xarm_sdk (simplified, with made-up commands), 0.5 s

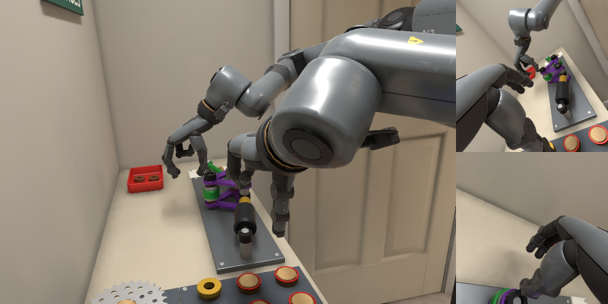R 625 -164 110, 1 0 -100, 97 -25 1, 42, tips 12 17 123, 26 76 124, 6 76 124, -13 40 66. L 518 151 182, 8 -32 -94, -25 91 -33, 96, tips 17 13 122, 29 -106 123, 6 -108 124, -13 -40 67. Base. Camera 602 583 395, -9 -95 -31, -99 12 -5
right.set_servo_cartesian([624.7, -163.7, 109.9, 179.6, 0.0, 75.4])
right.set_gripper_position(371)
right.move_thumb(11.9, 17.4, 123.3)
right.move_index(26.2, 75.6, 124.3)
right.move_middle(5.6, 75.8, 124.4)
right.move_ring(-13.1, 40.0, 66.4)
left.set_servo_cartesian([517.9, 151.1, 182.3, -160.5, -0.4, -164.8])
left.set_gripper_position(850)
left.move_thumb(16.6, 12.6, 121.8)
left.move_index(29.1, -106.1, 123.2)
left.move_middle(5.6, -107.5, 124.4)
left.move_ring(-13.1, -40.2, 66.5)
base.move(0.0, 0.0, 0.0)

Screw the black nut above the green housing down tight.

right.set_servo_cartesian([617.6, -166.4, 102.4, 179.9, 0.1, 75.4])
right.set_gripper_position(592)
right.move_thumb(18.4, -7.0, 121.4)
right.move_index(26.3, 75.6, 124.3)
right.move_middle(5.6, 75.9, 124.4)
right.move_ring(-13.3, 40.6, 65.7)
left.set_servo_cartesian([517.5, 148.8, 183.1, -160.5, -0.4, -164.8])
left.move_thumb(16.7, 12.8, 121.7)
left.move_index(28.7, -105.5, 123.6)
left.move_middle(5.6, -107.4, 124.5)
left.move_ring(-13.2, -40.1, 66.2)
base.move(0.0, 0.0, 0.1)
